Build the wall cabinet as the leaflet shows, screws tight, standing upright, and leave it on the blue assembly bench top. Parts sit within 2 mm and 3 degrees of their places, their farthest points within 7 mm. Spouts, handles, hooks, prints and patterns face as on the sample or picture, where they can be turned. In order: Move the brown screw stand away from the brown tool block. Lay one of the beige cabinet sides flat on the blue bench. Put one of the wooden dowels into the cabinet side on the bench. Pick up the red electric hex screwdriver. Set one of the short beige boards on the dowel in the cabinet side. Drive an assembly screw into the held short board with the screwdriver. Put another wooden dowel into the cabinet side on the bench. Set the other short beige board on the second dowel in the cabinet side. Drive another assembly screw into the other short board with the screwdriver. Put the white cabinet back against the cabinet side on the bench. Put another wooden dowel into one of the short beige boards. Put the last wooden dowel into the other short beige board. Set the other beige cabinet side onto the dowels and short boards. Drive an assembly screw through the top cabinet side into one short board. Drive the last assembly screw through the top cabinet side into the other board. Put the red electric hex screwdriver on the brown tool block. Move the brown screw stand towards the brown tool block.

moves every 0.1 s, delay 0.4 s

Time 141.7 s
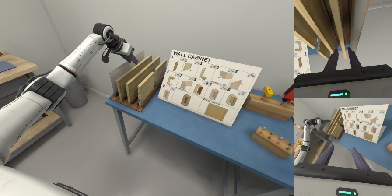C542 R580531294459567562581557491069e631549221 L481579417533573560412500548036e423558317

R561529493489522484500e502492489
R560529492489521484500e501496494
R557526492490519485500
R542519494493515488500
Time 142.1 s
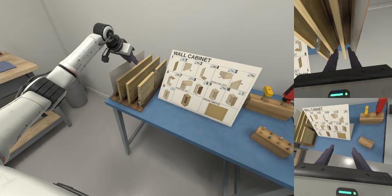C542 R605546296497583556583533455069e633543213 L481579417533573560412500548036e423558317

R526511496496510492500
R511505498498504496500
hold
hold
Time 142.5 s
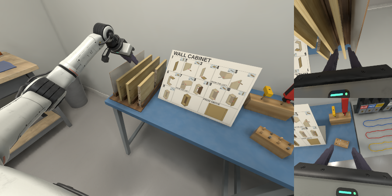C542 R630558293531587537570506429069e633541210 L481579417533573560412500548036e423558317

R500499501500500500500
hold
hold
R499500500
hold
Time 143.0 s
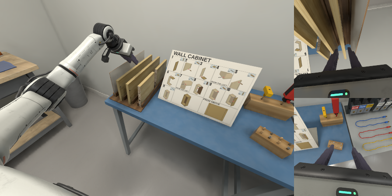C542 R635560292538587533566500424069e633542211 L481579417533573560412500548036e423558317

L501502502
L503507506
L506513511
L509519516
L510522519501500501500
L510523519
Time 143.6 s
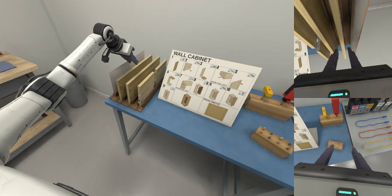C542 R635560292538587533565500424069e633542211 L481580418533573560412500548036e424558317

L509520516
L507515512500500500500
L504508508500500500464
hold
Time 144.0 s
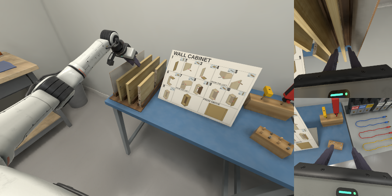C542 R635560292538587533565500424069e633542211 L484588424533573559413500549036e431558318

hold
L499500500
hold
hold
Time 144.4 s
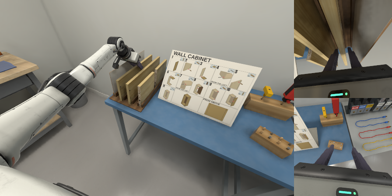C542 R635560292538587533565500424069e633542211 L487594429533573559413500549036e439556320

L499496498
L497487495
L495470491
L493449486
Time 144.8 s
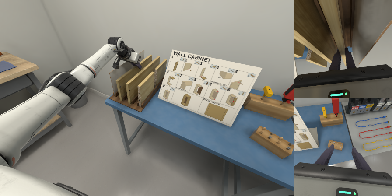C542 R635560292538587533565500424069e633542211 L488594430533573560413500549016e439556320

L491438481
L491436480502501500500
L498439481504506503500
L510443481508513507500e499483503
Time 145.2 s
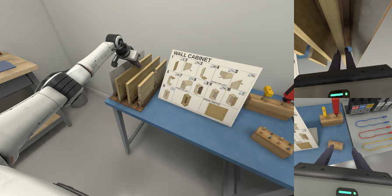C543 R635560292538587533565500424069e633542211 L486589427533574559413500549016e436555319

L520447481512519511500e502485502
L526452481514523514500
L527456480515524514500
L528460479516524514500
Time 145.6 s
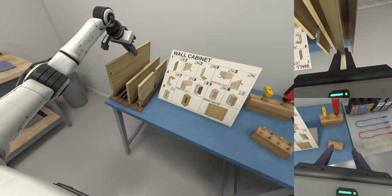C542 R635560292538587533565500424069e633542211 L483564419533573559414496552016e428548320

L528465479517524513500
L529470477517524512500
L528475476518524511500
L528478475518524510500
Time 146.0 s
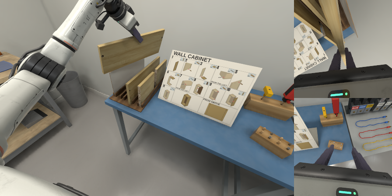C542 R635560292538587533565500424069e633542211 L493544411539569561439469573016e429541320

L528482473518524509500
L529485471519525508500
L528491469519525507500
L527498467518524505500
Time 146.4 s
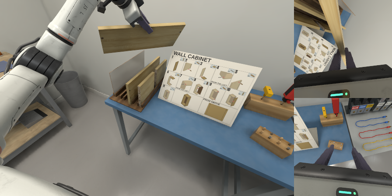C542 R635560292538587533565500424069e633542211 L506531401550561562477441577016e429538320

L526509465518522502500
L524520463516520500500
L521530461514519499500
L519537460513517497500e482542486
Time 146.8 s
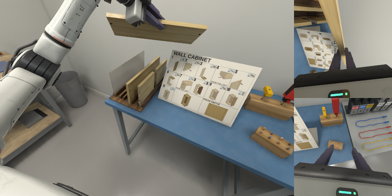C542 R635560292538587533565500424069e633542211 L519526388566552555513421560016e427540320

L517542459512515495500
L514543459511513494500
L512542458510511493500
L510543457508509493500
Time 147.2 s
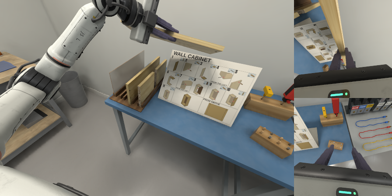C542 R635560292538587533566500424069e633542211 L530535372581541542529410532016e421552317

L507543459507507492500
L505544460506505492500
L503545462505502492500
L502546464503500492500
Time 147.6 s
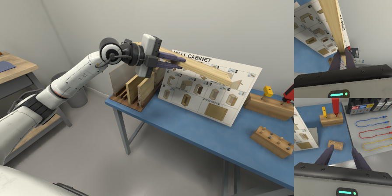C542 R635560292538587533566500424069e633542211 L536554353592527530525404511016e413571308

L500548467502499493500
L498549470502499493500
L497549475501498494500
L497548480501497496500
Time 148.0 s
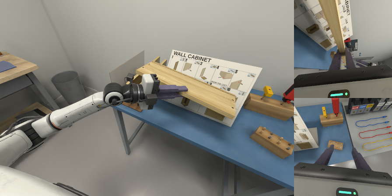C542 R635560292538587533566500424069e633542211 L538575336596514525514401501016e406585294

L498544486501498497500
L499542492500499498500
L499535498
L500526499
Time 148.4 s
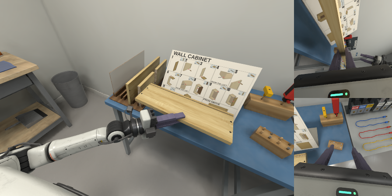C542 R635560292538587533566500424069e633542211 L538598323596504528504400500016e402596278

L500514500502500499500
L500505500
hold
hold
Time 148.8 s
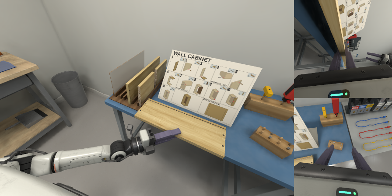C542 R635560292538587533565500424069e633542211 L537618319595501531501400502016e403597277

hold
hold
hold
L500497500
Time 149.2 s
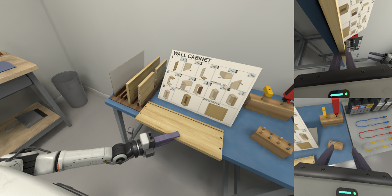C542 R635560292538587533565500424069e633542211 L537622319595501531501400501016e404597278

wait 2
L500498500502500499500
hold
L500501500502500499500
L501505499
L501507499503500498500
L501507499
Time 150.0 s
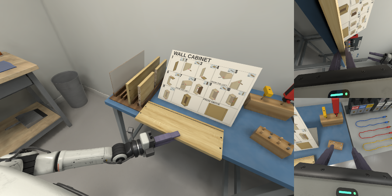C542 R635560292538587533565500424069e633542211 L537622319595501531501400501016e404597278

L501506500501499500518
hold
hold
hold
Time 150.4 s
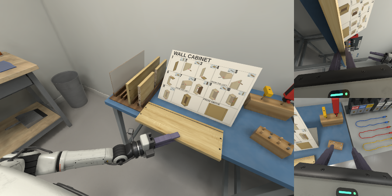C542 R635560292538587533565500424069e633542211 L537624319595499531500400499016e405597279

L499501500
hold
R501502499499502502500 L494502498
R503506498498505505500e501495498 L486501495
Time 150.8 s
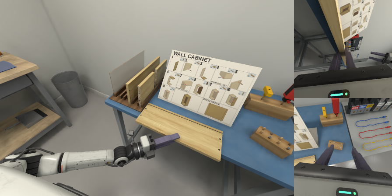C542 R635560292538587533565500424069e633542211 L538625319595499532499400499022e406598278

R506511497497510510500e500493501 L474500491
R509517496495516516500e500494504 L461497487499501500500
R509522498494521519500e500494510 L468485487497501500482
R508521504493524519500e498491516 L493467490494502501500e485490496
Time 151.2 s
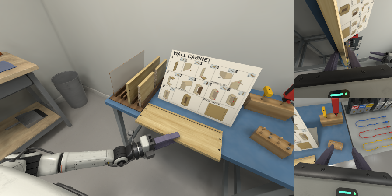C542 R635561292537587532565500424069e633542211 L537625319595499532499400498034e405598278

R507519510493526516500e496491525 L515456490490505502500e493497498
R505517517492527512500e493489532 L527456487485507503500e499500500
R501514524492527508500e489485539 L535461482480509504500e521523493
R499510530493527503500e484481544 L540464478477511505500e538536493
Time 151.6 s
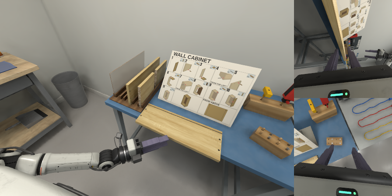C542 R638569291523596518544507411069e633540213 L523623314595500531500400501034e394590276

R497505535493527497500e477480550 L540468480475509508500e550532506
R495499540493526491500e467480557 L541467478474509508500e558521522
R491492543494523485500 L540469477474508509500
R487482543496519479500 L540469475474508511500
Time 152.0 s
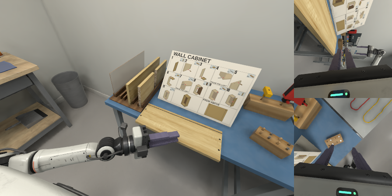C542 R640576298506600500504500400069e630534228 L534604308598510519506403522016e396594273

R485478536497514478500 L540470474474508512500
R488481526499509482500 L540471474474507513500
R493488515500505489500 L540471474474505514500
R498495506 L539472473475504516500
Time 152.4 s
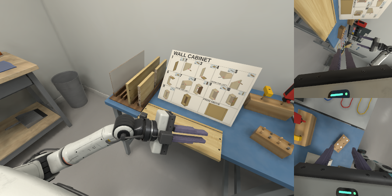C542 R638575315514598485464491407069e615525252 L552589298597526499522420556016e421604281

R500499501500500499500 L537474472477504517500
L535476474479503516500
L527480479483502513500e545471499
L517486486489501509500
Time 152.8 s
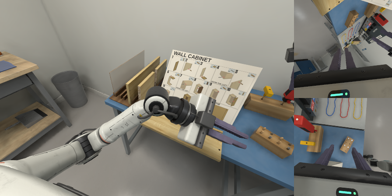C542 R633567326535591478448500414069e596521268 L570575287589539476541454578016e452596295

L509493492494501505500
L504498498
R500500501
hold
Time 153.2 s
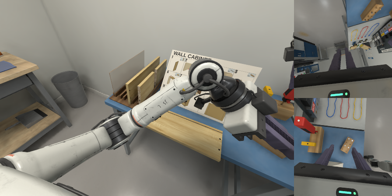C542 R632567327536591478448500414069e596521269 L585565276576549457553492585016e477581298

L500500500
hold
hold
hold
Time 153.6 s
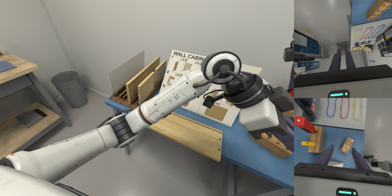C542 R633567327536591478448500414069e596521269 L587563274573550454554499584016e481578298

L500501500
hold
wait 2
B501500497
B502500486
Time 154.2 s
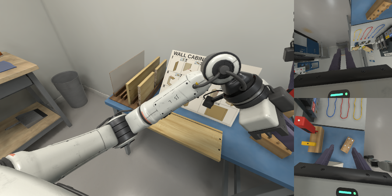C542 R633567327536591478448500414069e595521269 L587564274573550454554499584016e481579298

B504500471
R502500498 B506500457
B507500446
L501500499 B508499438
R500500499 B509499432
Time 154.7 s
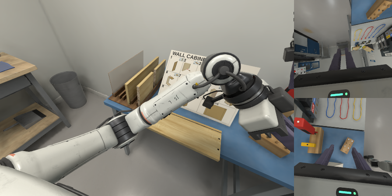C542 R633567327536591478448500414069e596521269 L587564274573550454554499584016e481579298

B509499430
L501500500 B509500431
B508500436
B507500444
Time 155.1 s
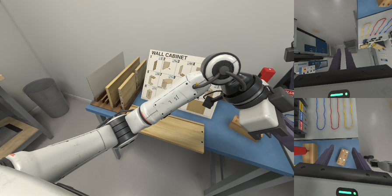C542 R633567327536591478448500414069e596521269 L587564274573550454554499584016e481579298

B506500455
R499500501 B505500467
L499500501 B503500482
R499500501 B504500495
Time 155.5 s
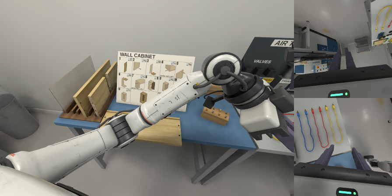C542 R633567326536591478448500414069e597521268 L588564273573550454554499584016e481578298

R499500501 L498499501 B513500501
R499500502 L499500502 B529500501
B543500500
B551500500
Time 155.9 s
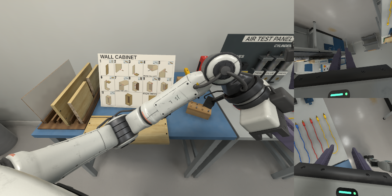C542 R633567327536591478448500414069e596521269 L588564273573550454554499584016e481578298

B553500500
B548500500
B536500500
B521500500
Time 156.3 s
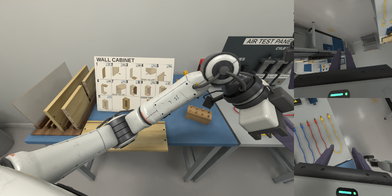C542 R633567327536591479448500414069e596521269 L587564274573550454553498584016e481579298

B507500503
B500500512
B501500526
R499500502 L499500501500499500500 B505500540
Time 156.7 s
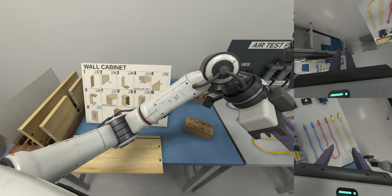C543 R632568327536591478448500414069e595521268 L587564274573550454554499584016e481578297

B508500553
L499500502 B509500562
R499500500 B509500567
B510501569
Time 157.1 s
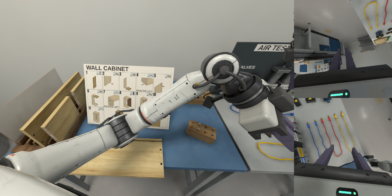C542 R633567327536591478448500414069e595521270 L587564274573550454554498584016e481579299

R499500501 B510501568
B508500563
B507500554
R501499498 B506500542
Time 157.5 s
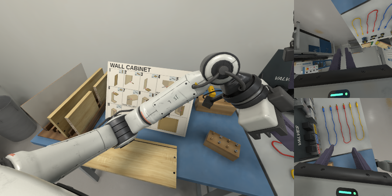C542 R632567327536591478448500414069e595521269 L587564274574550455553499585016e481579298

R502500499 B504500529
B501500514
R502500498 L501500498
hold
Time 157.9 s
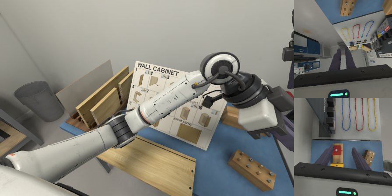C542 R632567327536591478448500414069e594521270 L587564274574550455553499585016e481579298

hold
R499500501
hold
hold
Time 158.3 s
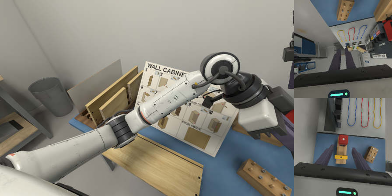C542 R633567327536591478448500414069e595521269 L587564274574550455553499585016e481579298

hold
R501495496 L499502498503502499500
R502492493500501500500 L498504496508504497500
R503504494 L496506491515507494500
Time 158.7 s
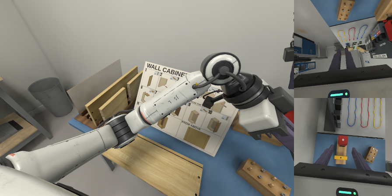C542 R632567327536591478448500414069e596521269 L587564274574550455553499585016e481579298

R502517496 L495509488520509492500
R500515498 L495512488523511491500
L494513488525513491500
L494512487526514491500e496499503
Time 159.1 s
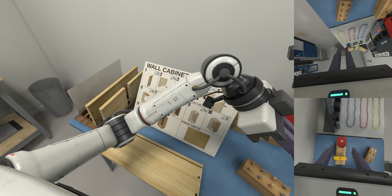C542 R633566325536591478448500415069e597520268 L587565273573552456556490582016e480579298

R500500500 L495512489526514492500e496498504
L497512492526515493500e497495506
L498512494525516494500
L498512495525516495500
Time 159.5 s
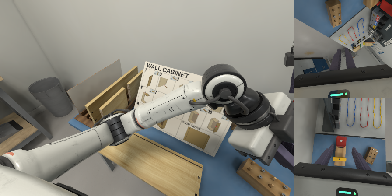C542 R633570324536591478448500415069e601522266 L584570267574556463565454560016e477579300

L499512497525516496500
L501513500524517497500
L502513502524518498500
L502512503524519498500
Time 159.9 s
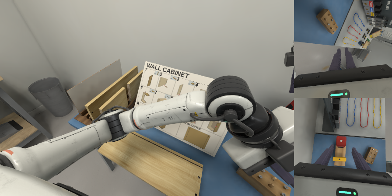C542 R633570324536591478448500415069e601522266 L583575263572562469569430521016e476577302

L502512504523519498500
L503513506523520500500e506486503
L504512508522521501500
L505512510522521501500
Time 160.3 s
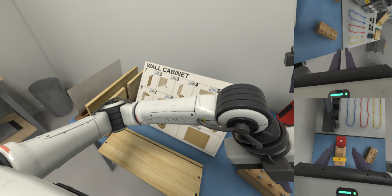C542 R633570324536591478448500415069e601522266 L583581263568569476565428475016e476571306

L506512512521522502500
L507511514520522503500
L507512515520523503500
L507512516520524503500
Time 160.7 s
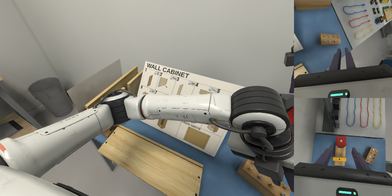C542 R633570324536591478448500415069e601522266 L585586267561577481550444434016e479564308

L508511517519523504500
L509512518519523505500
L509514518517522504500
L506522512512515503500
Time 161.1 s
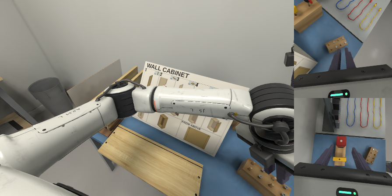C542 R633570324536591478448500415069e601522266 L588592273552584486523471407016e484555307

L502527506506508501500e503513495
L501519502502503500500e501512497
hold
L500500500
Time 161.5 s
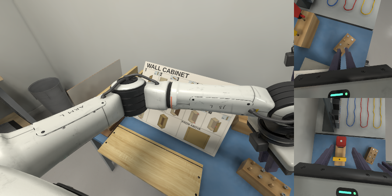C542 R633570324536591478448500415069e601522266 L592598281543590493492496400016e490549304

hold
hold
hold
R504508500500499500500 L501507501
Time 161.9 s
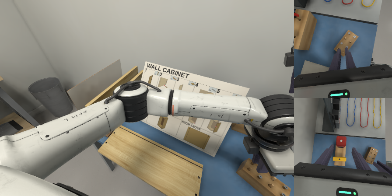C542 R633570324536591478448500415069e601522266 L592605281542591494487500401016e491552303

R508518500500497500500 L501514502
R512528499500496500500 L501517502
R515535497500496500500 L501517502
R516538494500497500500 L500514501
R516537493 L500512500
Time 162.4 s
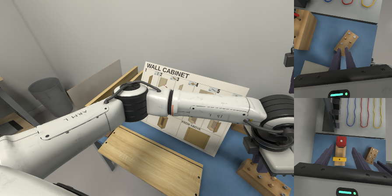C542 R634572324536591478448500415069e602523266 L592606282542591494487500401016e491553303

R512530494 L500507500
R508521496500500500460 L500502500501500500484
R504510498500500500460
R501502499500500500460
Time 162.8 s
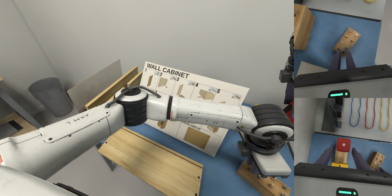C542 R640586323537591480453500412069e608530262 L592613282542591494487500401016e491556302

hold
R500500500500500500460
R500500500500500500490
R500498500500500500490 L500498500
